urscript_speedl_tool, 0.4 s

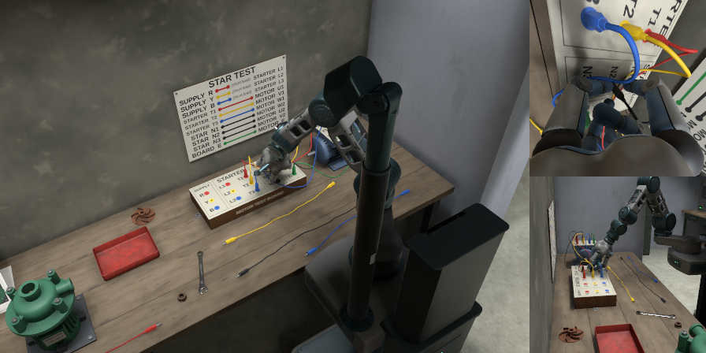R -45 1149 1321, -16 84 53, 9 -52 85, 0, tips 0 -24 158, 26 0 161, 0 -24 98, -21 0 155. Base. Camera 2006, -4 67 74, 100 7 0

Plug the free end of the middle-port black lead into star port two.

speedl(in_tool([0.015, 0.012, -0.021, 0.24, -0.40, -0.09]), a=5)
rq_move(255)
set_thumb([0.000, 0.006, 0.000])
set_index([0.007, 0.000, -0.005])
set_middle([0.000, 0.000, 0.000])
set_ring([0.001, 0.000, 0.004])
set_base([0.000, 0.000, 0.000])
